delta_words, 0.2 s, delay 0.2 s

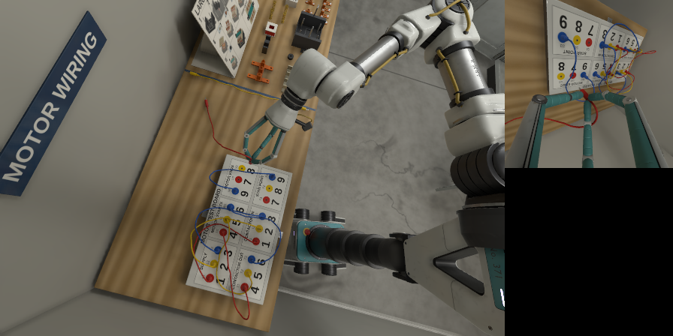R 74 649 192, -39 78 -50, -49 -63 -61, 10, tips 0 -20 200, 7 1 196, -7 0 196. Base. Camera 847, 11 96 24, 99 -12 0

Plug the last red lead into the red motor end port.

R left 28 down 77 near 32 tipnear 4 ccw 4 tipleft 3 close 1i487499495m514499495 B500500500
